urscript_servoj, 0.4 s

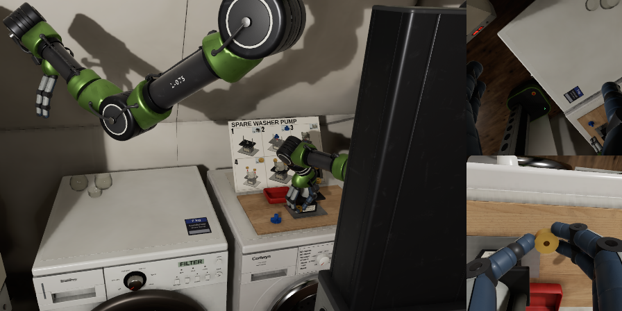R joints -28 17 67 -37 -92 -76, 527 -50 80, 0 4 -100, -27 96 4, 17, tips 0 -17 144, 12 16 145, -12 18 146. L joints 54 49 77 49 -112 114, 517 680 467, 10 2 -99, 81 -58 7, 126, tips 0 75 145, 12 -74 147, -12 -74 147. Torso joints 837. Base. Camera -576 375 772, 91 -15 -40, -15 -99 3
servoj([-0.4914, 0.2980, 1.1643, -0.6415, -1.6043, -1.3238]) # right
rq_move(220) # right
set_thumb([0.000, -0.017, 0.144]) # right
set_index([0.012, 0.016, 0.145]) # right
set_middle([-0.012, 0.018, 0.146]) # right
servoj([0.9492, 0.8608, 1.3475, 0.8509, -1.9566, 1.9909]) # left
rq_move(0) # left
set_thumb([0.000, 0.075, 0.145]) # left
set_index([0.012, -0.074, 0.147]) # left
set_middle([-0.012, -0.074, 0.147]) # left
set_torso([0.837])
set_base([0.000, 0.000, 0.0000])

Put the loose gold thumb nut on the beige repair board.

servoj([-0.4915, 0.3555, 0.9103, -0.6458, -1.4445, -1.2043]) # right
rq_move(250) # right
set_thumb([0.000, -0.009, 0.142]) # right
set_index([0.012, 0.011, 0.144]) # right
set_middle([-0.012, 0.008, 0.143]) # right
servoj([0.9498, 0.8603, 1.3487, 0.8518, -1.9574, 1.9913]) # left
set_base([0.000, 0.000, 0.0005])
